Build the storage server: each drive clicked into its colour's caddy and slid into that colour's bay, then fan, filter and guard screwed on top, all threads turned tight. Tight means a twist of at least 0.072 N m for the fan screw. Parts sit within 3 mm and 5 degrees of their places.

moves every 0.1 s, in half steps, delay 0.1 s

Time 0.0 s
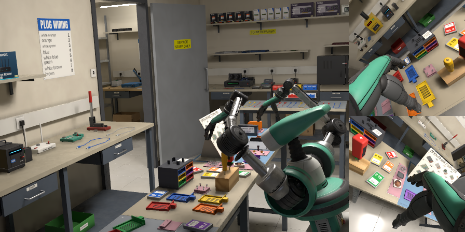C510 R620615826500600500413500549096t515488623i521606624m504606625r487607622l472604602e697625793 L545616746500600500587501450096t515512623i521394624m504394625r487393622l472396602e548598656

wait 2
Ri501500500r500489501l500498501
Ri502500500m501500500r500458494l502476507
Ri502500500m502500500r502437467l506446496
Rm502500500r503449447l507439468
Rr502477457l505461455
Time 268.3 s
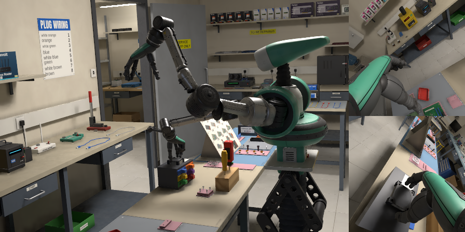C510 R490654799501600501547499588073t515503624i523590626m506590625r490540566l478539559e562590775 L465534669500600500592500461096t515512623i521394624m504394625r487393622l472396602e519553622

hold
hold
R500500500t500504500i500499500m500497500
Rt500506500i500497500m500495500
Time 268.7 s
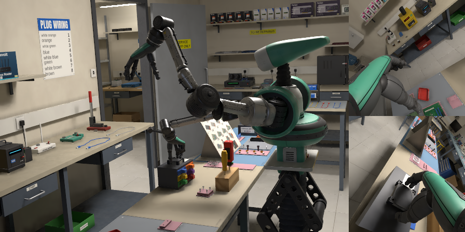C510 R490654799501600501547499588073t515503624i523590626m506590625r490540566l478539559e562590775 L466534669500600500592500461096t515512623i521394624m504394625r487393622l472396602e519553622

Rt500506500m500495500
Rt500506500i500497500m500501500
Rt500505500i500501500m500501500
Rt500505500i500502500
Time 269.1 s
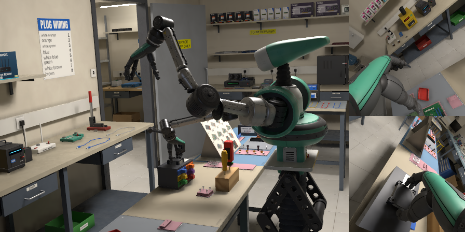C510 R490654799501600501547499588063t515510624i523588626m506588626r490540566l478539559e562590775 L466534670500600500592500461096t515512623i521394624m504394625r487393622l472396602e519553622

Rt500504500
Rt500504500
Rt500503500i500501500
Rt500503500
Rt500503500
Ri500501500
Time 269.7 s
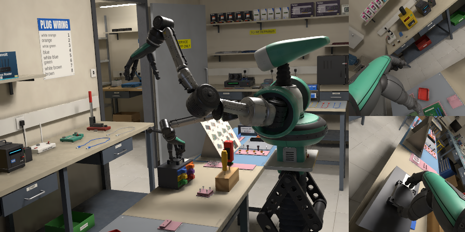C510 R490654799501600501547499588057t515518624i524591626m506589626r490540566l478539559e562590775 L465534669500600500592500461096t515512623i521394624m504394625r487393622l472396602e519553622

Rt500502500
Rt500502500i500501500
Ri500501500
hold
Ri500499500m500498500
Rt500504499i500497500m500496499r500500497l501500498
hold
Rt500505499i500498500r500500497l501500497
Rt500503500
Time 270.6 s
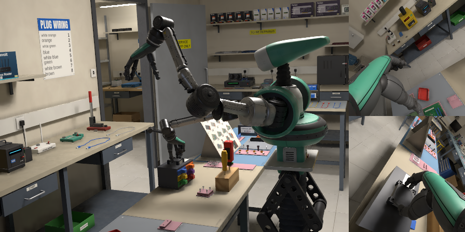C510 R490654799501600501547499588053t515521624i524590626m506587625r490540563l479539557e562590775 L466534669500600500592500461096t515512623i521394624m504394625r487393622l472396602e519553622

Rt500501500m500500501r500500501l500500501
Rt500498500i500501500m500501500
Rt500497500i500502500m500502500
Rt500497500i500503500m500503500
Rt500497500i500504500m500504500
Rt500492500i500506500m500506500
Rt500487501i500504500m500503500r500500501l500500501
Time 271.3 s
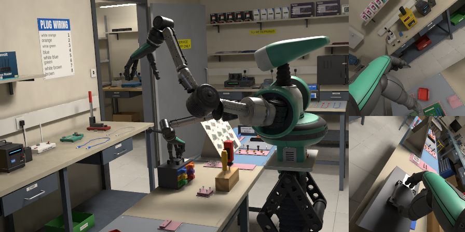C510 R490654799501600501547499588061t515517624i524593626m506591625r490540564l479539558e562590775 L465534669500600500592500461096t515512623i521394624m504394625r487393622l472396602e519553622

Ri500501500m500500501
Rt500492500i500497499m500497500r500500502
Ri500496500m500497500
Ri500496500
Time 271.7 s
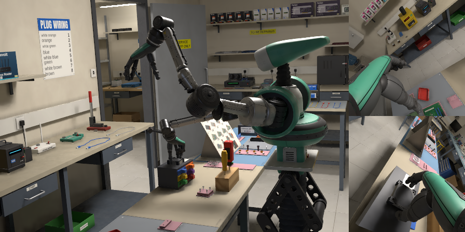C510 R490654799501600501547499588074t515505625i524594625m506592625r490540566l479539559e562590775 L465534669500600500592500461096t515512623i521394624m504394625r487393622l472396602e519553622

R500496500i500497500
R500492500
R502488500
R502484500
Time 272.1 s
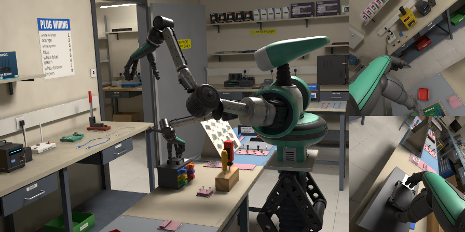C510 R490653799501600501547499588073t515503624i524590625m506591625r490540566l479539559e562590776 L465534669500600500592500461096t515512623i521394624m504394625r487393622l472396602e519553622

R500480500
R500476500
R500476500
R500484500
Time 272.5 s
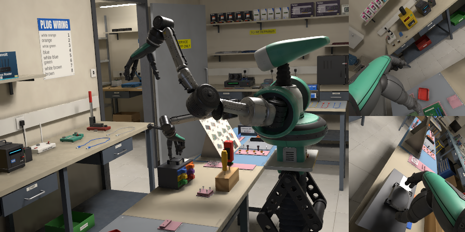C510 R490648799501600501547499588073t515503624i524590625m506591625r490540566l479539559e562588778 L465534669500600500592500461096t515512623i521394624m504394625r487393622l472396602e519553622

hold
hold
hold
R500490500500486500500
R500478500498474500500
